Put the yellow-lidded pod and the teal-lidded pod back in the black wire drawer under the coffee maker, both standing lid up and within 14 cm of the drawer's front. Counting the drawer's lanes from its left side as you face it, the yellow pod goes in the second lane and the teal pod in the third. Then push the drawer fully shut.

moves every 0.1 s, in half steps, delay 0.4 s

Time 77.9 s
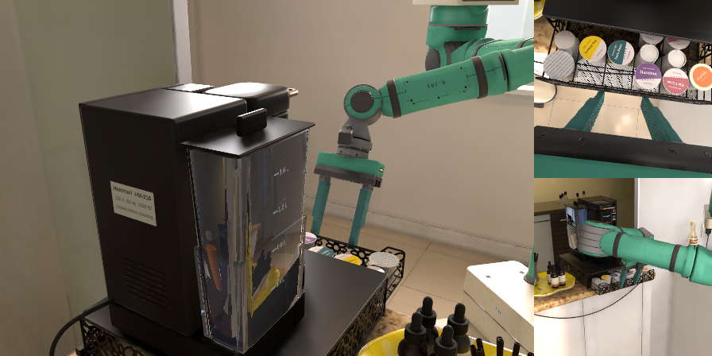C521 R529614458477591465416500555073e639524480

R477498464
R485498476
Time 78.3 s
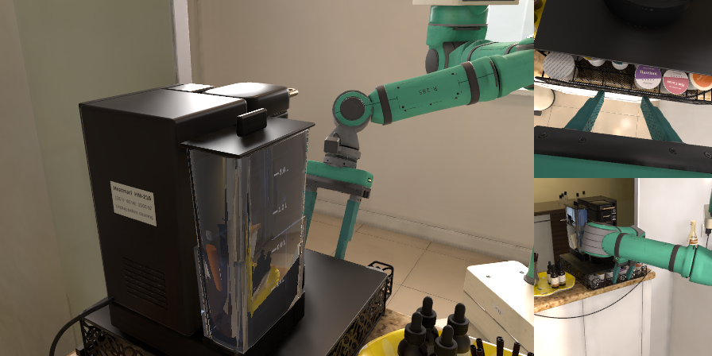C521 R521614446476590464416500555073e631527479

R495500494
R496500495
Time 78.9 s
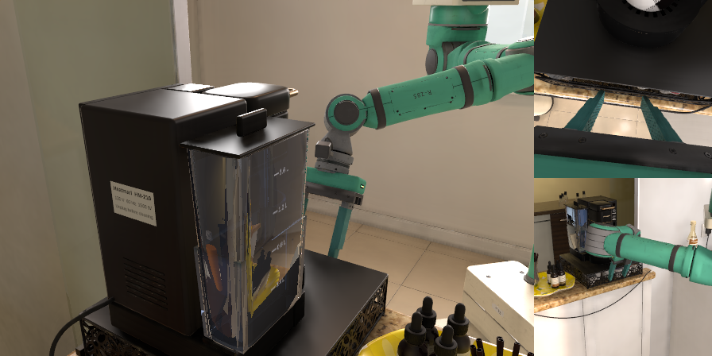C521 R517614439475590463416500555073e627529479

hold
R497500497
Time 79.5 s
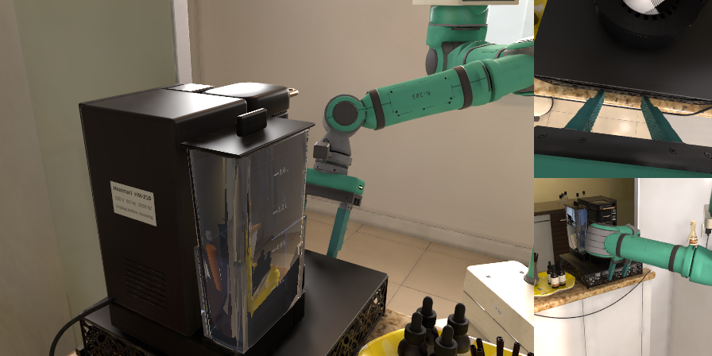C521 R516614438475590463416500555073e627529479

R508498509
R518494527
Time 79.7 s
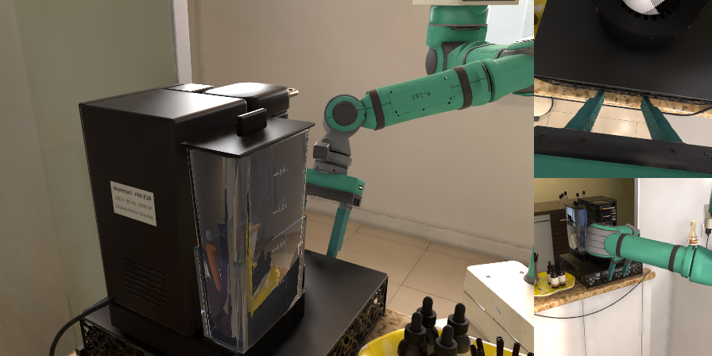C521 R516614438476590463416500555073e626529479

R531480549
R538464560
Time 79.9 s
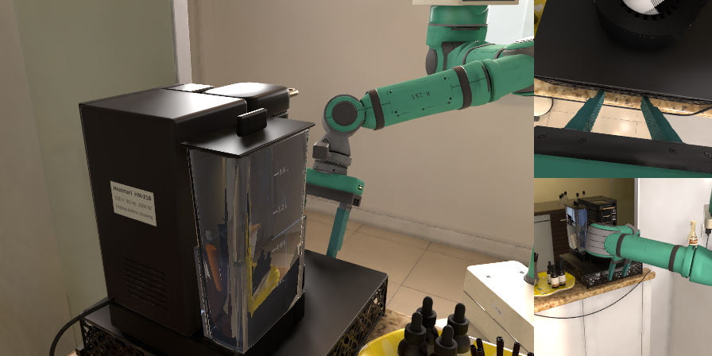C521 R516614438476590463416500555073e626529479

R540448560
R535442554
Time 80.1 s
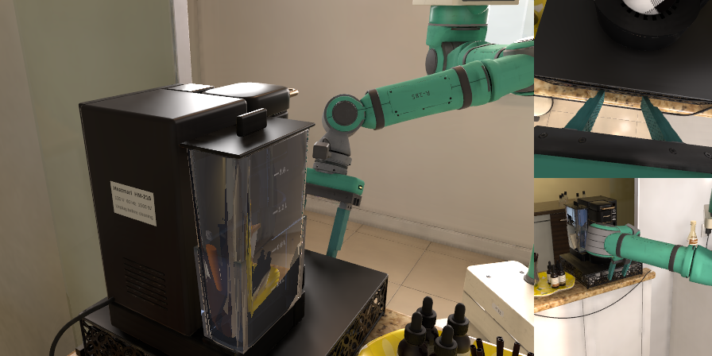C521 R517614440475590463416500554073e629528479

R526450540
R515464527
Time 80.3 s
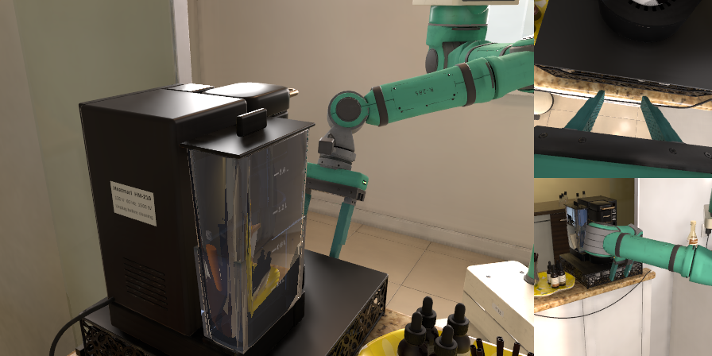C521 R519612444475589463416500555073e631527479

R509482513
hold
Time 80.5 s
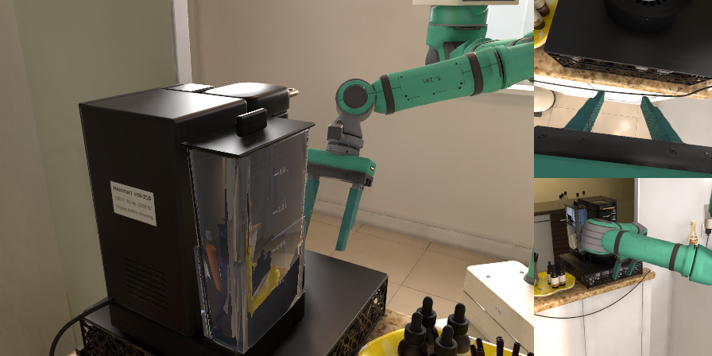C521 R524607450475589462416500555073e636522480

hold
hold
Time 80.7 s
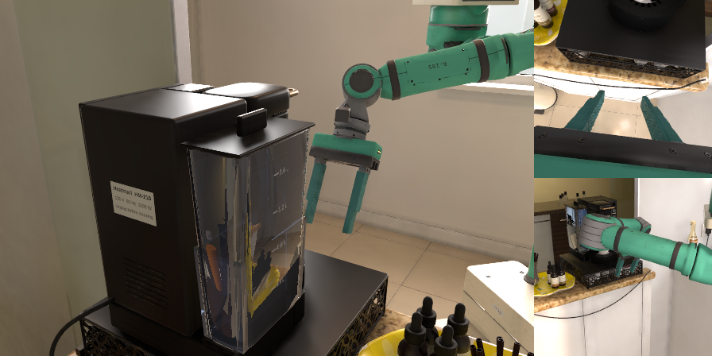C521 R527601455475589462416500555073e639518481

hold
hold
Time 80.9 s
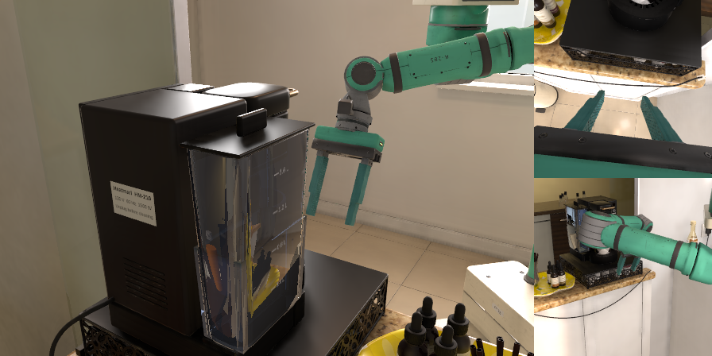C521 R528599456475589463416500554073e641516482

hold
hold
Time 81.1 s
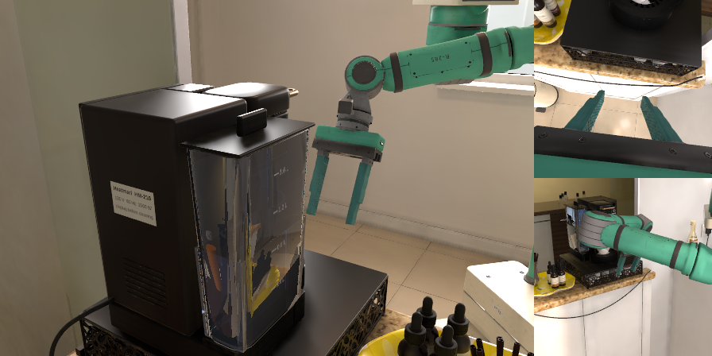C521 R528599456475589463416500555073e641516482

hold
hold
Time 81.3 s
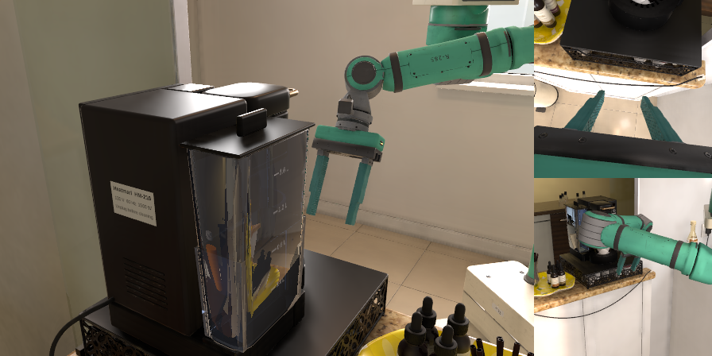C521 R528599456475589463416500555073e640516482

hold
hold
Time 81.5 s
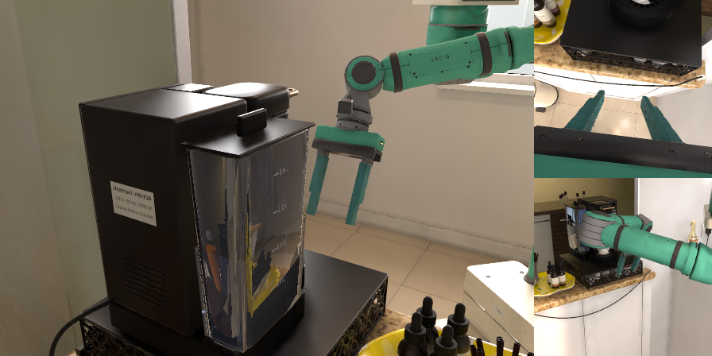C521 R528599456475589463416500555073e640516482

hold
hold
